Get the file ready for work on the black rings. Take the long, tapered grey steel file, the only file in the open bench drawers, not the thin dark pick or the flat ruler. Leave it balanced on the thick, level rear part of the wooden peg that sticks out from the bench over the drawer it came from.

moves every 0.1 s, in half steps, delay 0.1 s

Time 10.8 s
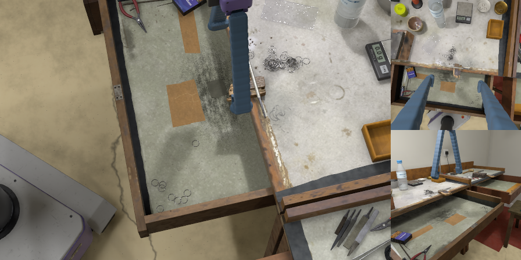C567 R511822426500600500522500402190e429647409

hold
hold
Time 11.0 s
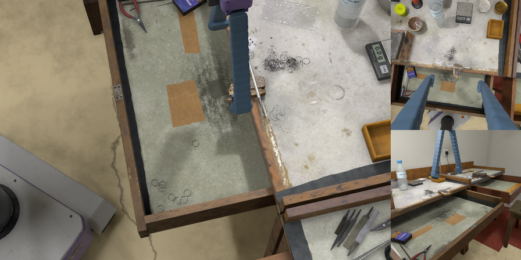C567 R511822426500600500522500402190e429647409

R498496501
hold
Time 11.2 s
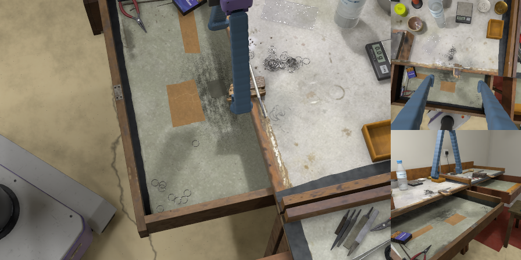C567 R511822426500600500522500402190e429647409

hold
hold
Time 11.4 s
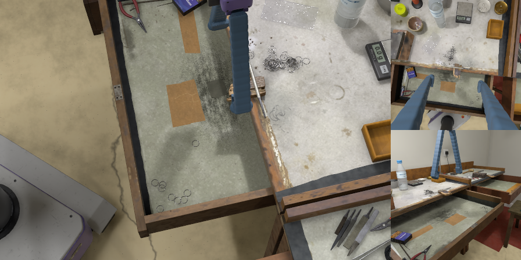C567 R511822426500600500522500402190e429647409

hold
hold
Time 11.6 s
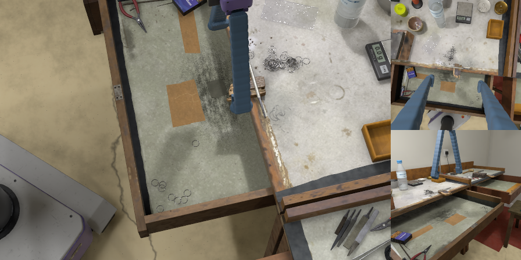C567 R511822426500600500522500402190e429647409

hold
hold
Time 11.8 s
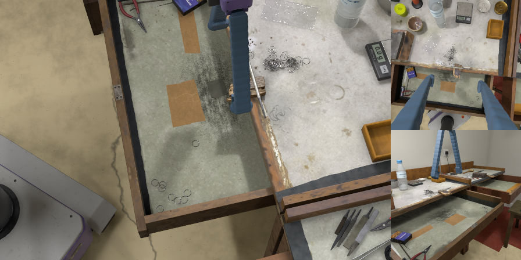C567 R511822426500600500522500402190e429647409

hold
hold
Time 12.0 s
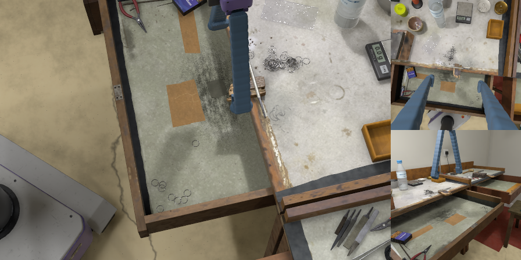C567 R511822426500600500522500402190e429647409

done
